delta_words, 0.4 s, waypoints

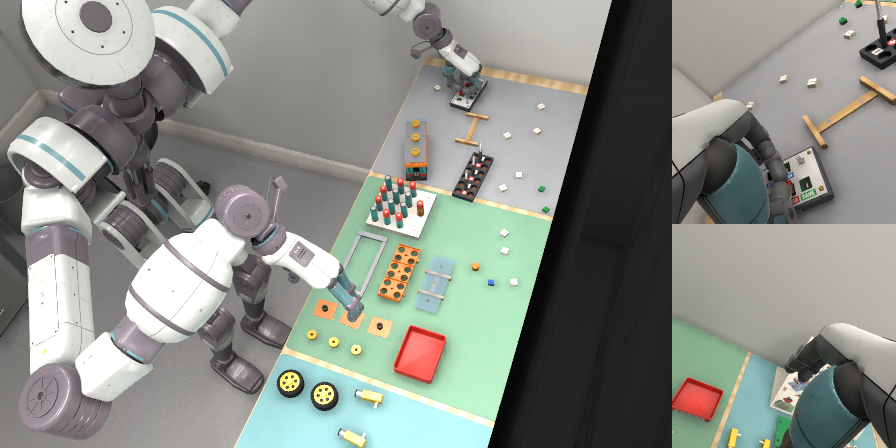R -181 1150 641, 0 100 0, 84 0 -54, 119, tips 21 -14 152, 30 130 154, 6 130 155. L 178 1527 1513, 0 100 0, -91 0 42, 0, tips 24 -47 134, 28 -69 135, 9 -56 78. Base. Camera 1558, -11 82 57, 99 14 0

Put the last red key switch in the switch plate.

R right 0 tipaway 0 L down 7 tipnear 1 ccw 1t501495498i501504498m500500500 B500501500
